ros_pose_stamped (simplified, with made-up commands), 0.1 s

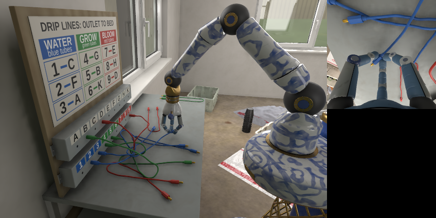R 414 -317 37, 0 1 -100, 68 -73 0, 7, tips 0 -16 146, 8 7 144, -5 7 143. Base. Camera 608 530 529, -16 -90 -40, -98 18 0
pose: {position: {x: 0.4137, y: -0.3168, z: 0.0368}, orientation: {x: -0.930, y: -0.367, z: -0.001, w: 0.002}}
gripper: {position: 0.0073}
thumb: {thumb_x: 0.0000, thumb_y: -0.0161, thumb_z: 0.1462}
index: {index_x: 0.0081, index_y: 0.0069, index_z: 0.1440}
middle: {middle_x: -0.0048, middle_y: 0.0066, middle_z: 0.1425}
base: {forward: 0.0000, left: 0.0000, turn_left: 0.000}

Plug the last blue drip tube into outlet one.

pose: {position: {x: 0.4157, y: -0.3121, z: 0.0506}, orientation: {x: -0.930, y: -0.367, z: -0.001, w: 0.002}}
gripper: {position: 0.0000}
thumb: {thumb_x: 0.0000, thumb_y: -0.0008, thumb_z: 0.1386}
index: {index_x: -0.0051, index_y: -0.0032, index_z: 0.1347}
middle: {middle_x: 0.0045, middle_y: -0.0026, middle_z: 0.1353}
base: {forward: 0.0001, left: -0.0001, turn_left: 0.000}
